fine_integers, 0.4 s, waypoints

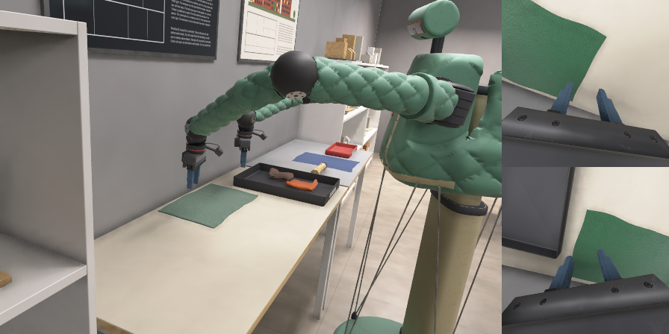R 743 -185 151, -1 -3 -100, -18 98 -3, 45. L 882 176 155, 5 -4 -100, 13 99 -4, 45. Base. Camera 558 1483 618, 8 -96 -28, -99 -11 8
74324,-18475,15115,2767,-31194,502,4505,88234,17600,15471,1958,30818,-644,4483,0,0,0

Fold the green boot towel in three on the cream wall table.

76613,-4064,14134,-260,-31303,716,4505,93221,15663,13935,3140,30277,-1100,4483,10,-17,-1
